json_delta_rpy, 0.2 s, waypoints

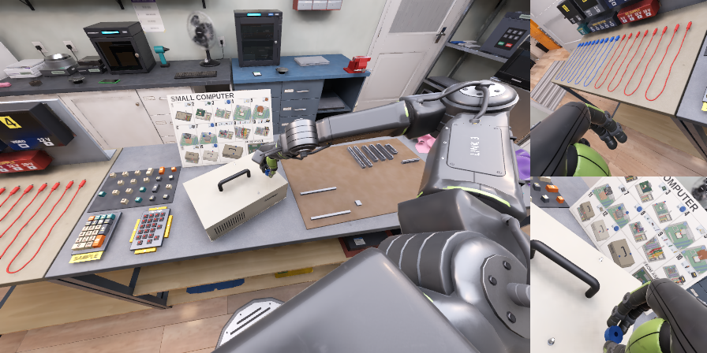R 446 -237 143, 0 0 -100, 100 8 0, 13, tips 15 33 124, 23 61 125, 6 61 125, -10 43 56, -22 42 51. L 346 469 218, 0 0 -100, -82 -57 0, 39, tips 15 -20 124, 23 -74 126, 6 -74 125, -10 -40 66, -21 -39 60. Base. Head -28 48. Camera 91 -36 572, 59 -31 -74, -47 -88 0

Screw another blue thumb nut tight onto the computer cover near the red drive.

{"right": {"position": {"x": -5.1, "y": 7.9, "z": 2.0}, "rotation": {"roll": 0.0, "pitch": 0.1, "yaw": 5.0}, "grip": 0.00, "thumb": {"thumb_x": 1.9, "thumb_y": 16.0, "thumb_z": -5.0}, "index": {"index_x": -1.4, "index_y": -7.3, "index_z": -2.6}, "middle": {"middle_x": -0.2, "middle_y": -8.0, "middle_z": -3.1}, "ring": {"ring_x": -0.1, "ring_y": 0.3, "ring_z": -0.3}, "little": {"little_x": 0.6, "little_y": -0.8, "little_z": 0.3}}, "left": {"position": {"x": 0.0, "y": -0.8, "z": 0.4}, "thumb": {"thumb_x": 0.1, "thumb_y": 0.2, "thumb_z": 0.0}, "middle": {"middle_x": 0.0, "middle_y": 0.1, "middle_z": 0.0}, "ring": {"ring_x": -0.1, "ring_y": -0.8, "ring_z": -0.6}, "little": {"little_x": 0.4, "little_y": -0.1, "little_z": -0.5}}}
